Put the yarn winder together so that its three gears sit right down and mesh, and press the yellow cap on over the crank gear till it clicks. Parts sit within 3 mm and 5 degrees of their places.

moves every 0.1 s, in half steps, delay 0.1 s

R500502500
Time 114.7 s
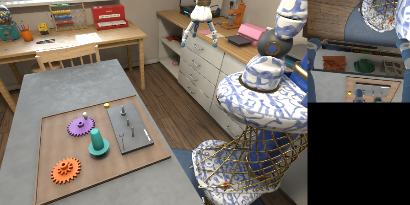C539 R552576455501600500500500400142t500418647i571541647m429541647e614482414

B503501500
B509503500
B518505500
B526507500
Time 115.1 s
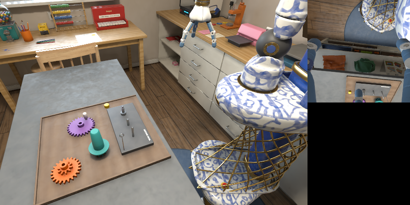C539 R549576454501600500500500400142t500418647i571541647m429541647e610482413

B533509500
B539511500
B542512500
B543512500
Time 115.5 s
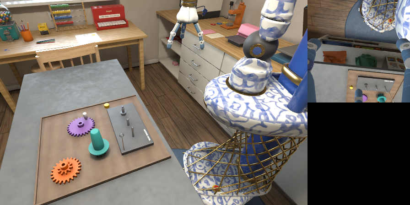C539 R534576450501600500500500400142t500418647i571541647m429541647e598482410

B543512500
B540511500
B536510500
B530508501
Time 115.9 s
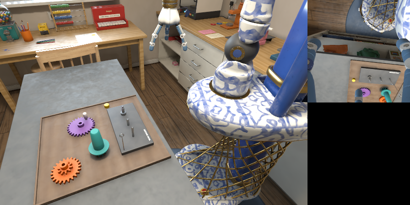C539 R516576445501600500500500400142t500418647i571541647m429541647e580482404

B522506501
B513504500
hold
hold
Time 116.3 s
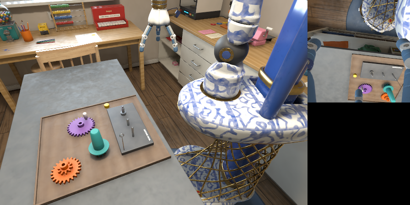C539 R507576442501600500500500400142t500418647i571541647m429541647e569482402

hold
hold
R497504497
R491506487t500506500i495497500m505497500
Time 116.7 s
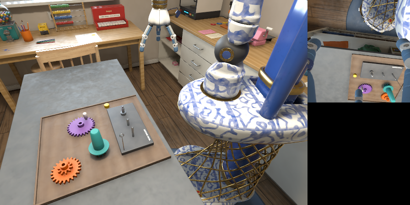C539 R508576442501600500500500400142t500418647i571541647m429541647e569482402

R481510472500502500500t500512500i490494500m510494500
R464518449500504500500t500511500i490494500m510494500
R452524433500506500500t500509499i491495499m509495499
R444526421498506501500t500506500i491495500m509495500
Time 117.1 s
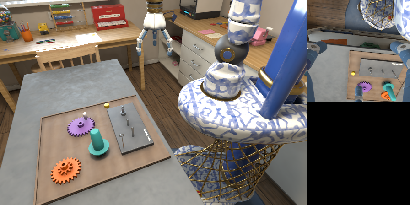C539 R502579434501600500498500400124t500430647i560535647m440535647e568482402

R440526414498506501500t500505500i490495500m510495500
R439528412498506501500t500506500i490494500m510494500
R439528412498506501500t500507500i490494500m510494500
R439528412498506501500t500508500i490494500m510494500
